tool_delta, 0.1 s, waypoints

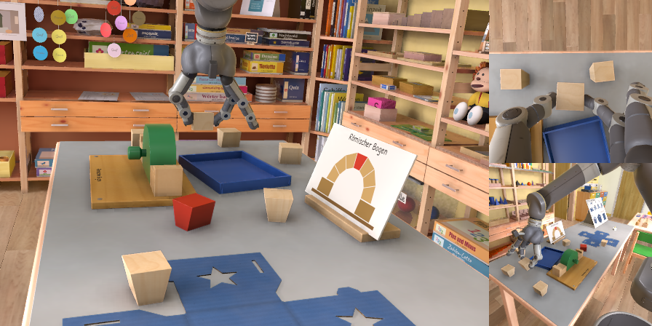R -76 219 1115, -6 95 30, 97 -1 23, 38, tips 0 -33 176, 30 107 171, 0 29 178, -30 108 170. Base. Camera 1041, 2 28 96, 100 -7 0

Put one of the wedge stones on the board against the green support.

R497493488501489500486t500522493i500502499m500468488r500498501 B500500500
